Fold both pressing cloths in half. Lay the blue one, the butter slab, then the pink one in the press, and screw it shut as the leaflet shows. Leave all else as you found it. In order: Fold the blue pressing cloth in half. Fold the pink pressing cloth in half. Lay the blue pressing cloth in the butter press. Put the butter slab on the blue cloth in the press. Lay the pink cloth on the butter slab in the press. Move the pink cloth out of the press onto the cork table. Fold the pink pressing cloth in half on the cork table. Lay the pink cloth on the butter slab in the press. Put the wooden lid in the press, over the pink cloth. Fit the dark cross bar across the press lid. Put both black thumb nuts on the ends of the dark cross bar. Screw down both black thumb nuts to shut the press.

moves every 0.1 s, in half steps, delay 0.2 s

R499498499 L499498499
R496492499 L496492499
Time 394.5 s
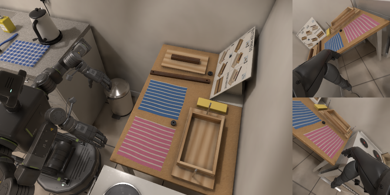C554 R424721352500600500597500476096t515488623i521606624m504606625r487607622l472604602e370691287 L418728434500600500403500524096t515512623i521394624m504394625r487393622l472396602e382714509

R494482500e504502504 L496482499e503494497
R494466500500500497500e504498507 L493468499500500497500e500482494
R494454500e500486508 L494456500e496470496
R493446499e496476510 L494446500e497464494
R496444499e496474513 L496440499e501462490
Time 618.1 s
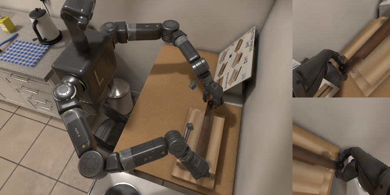C554 R540725315499600500590501456039t516520624i524573625m507574625r490541564l479539558e442683308 L571725399499600498413500550040t515481625i524426626m506426626r490459563l478460557e522677488

R500496500501412499500r500499501 L500498503501406501500l500500501
R500496503500410500500 L500498503500406503500r500501501e487494407
R500498503500408500500 L499500504500404503500
R500498503499412499500t499505500i500495500m500495500 L499498504503408503500t500494500i500507500m500507500
R499498504499422499500t499511500i500489500m500489500 L497498503503418503500t500488500i500512500m500513500
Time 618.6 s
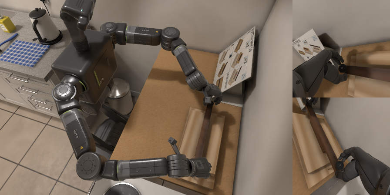C554 R540725314499600500594501534039t516520624i524573625m507574625r490540566l479539559e440683307 L571725399499600497405498469040t515481625i524426626m506426626r490460566l478461559e521675470

R497496503499428499500t500508500i500492500m500492500 L497498503501426501500t500495499i500503499m500503499
R497496503500438500500t501506499i499498499m500498499 L496500504501436501500t501489497i499505498m500504497r500500498l501500498
R497496503500462500500t501511496i499496498m499496497r500500497l500501498 L496500504501462501500t502483495i499505498m500506496r500500497
R497496503500492500500t501519494i498492497m499492496l501500497 L496498504500494500500t503480494i499509498m500509497l501500497
R497496503497528500500t500519494i499491498r500500497l501500497 L499496504499530499500t502482495m500509497r500500497
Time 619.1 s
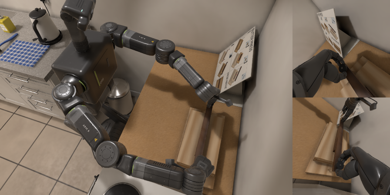C554 R540725314500600501556500583026t516526624i524567625m506567625r490540566l479539559e457682318 L571725398499600498444498417025t514473624i524434625m506432625r490460565l479460558e513675446

R499494504497554500500i499490498m500491498r500500497l501501498e436516449 L497498506499556499500t502481495i499510498m500510497r500500497l501500498e538496576
R497494506499568499500t500518495r500500497l500500498 L497498506499570499500l500500498
R499496504501576499500t500519495m500490497r500500497l500500498 L499498504499580499500t501481494r500500497l500500498
R499496501501586499500t501519494r500500497l500500498 L499498504499590499500i498509497l500500498
R499496501500590500500 L499498504499594499500
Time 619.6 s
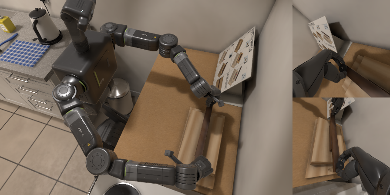C554 R540725314500600500581500558023t514528624i524565625m506567625r491540561l479540555e448683312 L571725399499600498418498442023t516472624i524435625m507434625r490460561l479460555e518675456

R497496503500590500500t502519494r500501498l500501498 L499498504499594499500r500499498l500499498e514500592
R499496501500588500500 L500498503499592499500
R499496501500594500500 L497498503499598499500
R499496501500600500500r499501498l500501499 L497498503499604499500t499481494r500499499l500499499e501508568
R499496501500600500500 L500498503497604497500e499502552
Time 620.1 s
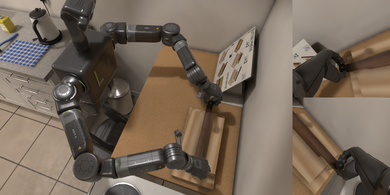C554 R540725314500600500599500485023t514528624i524565625m506567625r491541558l479540552e438682306 L571725399499600498402499519023t516472624i524434625m507434625r490459558l478459552e522675479

R499496501500592500500 L500496503497596497500
R499496501500586500500r500502499l500501499 L499496501497588497500r500499499
R497496500500584500500 L499498501497586497500
R497496500500582500500 L499496501497586497500
R497496500499580501500 L499496501499584499500r499499499
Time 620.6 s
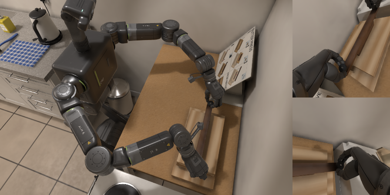C554 R540725314500600500557500418023t514528624i524565625m506567625r490542556l478542551e448681311 L571725399499600499448500585023t516472624i524434625m507433625r490458557l478459551e522677490

R496494501499572501500 L499498501499576499500
R496494501500564500500 L499496501499566499500
R496496501500558500500 L499496501497562497500
R496496501500554500500t501515496i499493498m500492497 L499496501499558496500t499485496i499508498m499508497
R496494501500538500500t500506499i499497499m500497499 L497496500500540497500t499494499i500503499m500503499
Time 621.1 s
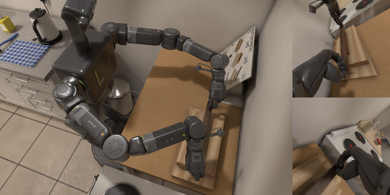C554 R541725314500600500497500400023t515528624i524565625m506567625r490543556l478542551e461682323 L571725399498600498511502599023t516471624i524434625m507433625r489457556l478459551e522682478

Rt500499500i500501500m500501500e514490517 Lt500501500i500499500m500499500
R496496501500484500500t500499500 L497496500501486499500t500501500
R496496501500460500500t500499500i500502500m500502500 L497498503501460499500t499501500i500498500m500498500e512512568
R496498501500446500500t500498500i500502500m500502500 L496500504500446500500t499501499i500497500m500497500
R497498503500444500500t499496500i500505500m500505500r500500501l500500501 L497498503500442500500t500504500i500494500m500495500r500500501l500500501
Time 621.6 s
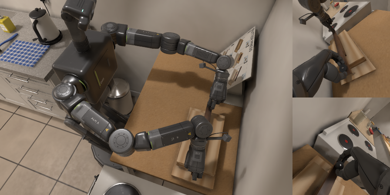C554 R540725314500600500483500401027t515526624i524567625m506568625r490543556l478542551e466681328 L571725399499600498526502596027t516475624i524433625m506432625r489457556l478459551e520680467

R499500501501436501500t499494500i500505500m500505500r500498504l500498503 L497498500499434501500t500505500i499494500m500495500r500500503
R499500501501426501500t500496500r500499503l501497504 L497498500500424503500i500496500r500501503l501502505e502486558
R497498500500420500500i499502500r500498506l500499503 L496498501500418503500i500499500r500502507l501501503
R497496500501418499500r500499505l501498503e443496456 L497496500501416501500r500501504
R497496500501418499500r500500504l501498503 L497498500499414501500t500501500r500500504l501502503e503478506
